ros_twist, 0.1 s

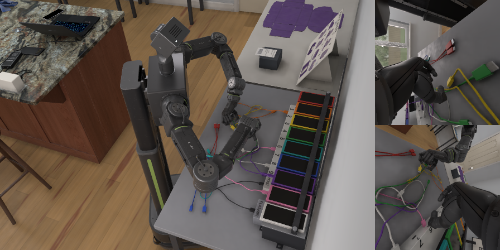R 407 -175 140, 34 0 -94, 0 100 0, 16, tips 14 19 91, 14 59 91, 5 37 62, -8 34 55, -18 33 50. L 328 6 38, 29 -48 -83, 87 49 2, 16, tips 14 -19 91, 14 -59 92, 5 -37 62, -8 -34 55, -18 -33 50. Base. Camera 199 -1282 1370, -5 70 -71, 99 -4 -11

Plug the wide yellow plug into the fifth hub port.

right_twist: {linear: {x: 0.000, y: 0.000, z: 0.000}, angular: {x: 0.00, y: 0.00, z: 0.00}}
right_gripper: {position: 0.016}
right_thumb: {thumb_x: 0.000, thumb_y: 0.000, thumb_z: 0.000}
right_index: {index_x: 0.000, index_y: 0.000, index_z: 0.000}
right_middle: {middle_x: 0.000, middle_y: 0.000, middle_z: 0.000}
right_ring: {ring_x: 0.000, ring_y: 0.000, ring_z: 0.000}
right_little: {little_x: 0.000, little_y: 0.000, little_z: 0.000}
left_twist: {linear: {x: 0.006, y: -0.010, z: -0.065}, angular: {x: 0.33, y: -0.63, z: -0.01}}
left_gripper: {position: 0.016}
left_thumb: {thumb_x: 0.000, thumb_y: 0.000, thumb_z: 0.000}
left_index: {index_x: 0.000, index_y: 0.000, index_z: 0.000}
left_middle: {middle_x: 0.000, middle_y: 0.000, middle_z: 0.000}
left_ring: {ring_x: 0.000, ring_y: 0.000, ring_z: 0.000}
left_little: {little_x: 0.000, little_y: 0.000, little_z: 0.000}
cmd_vel: {linear: {x: 0.000, y: 0.000}, angular: {z: 0.00}}
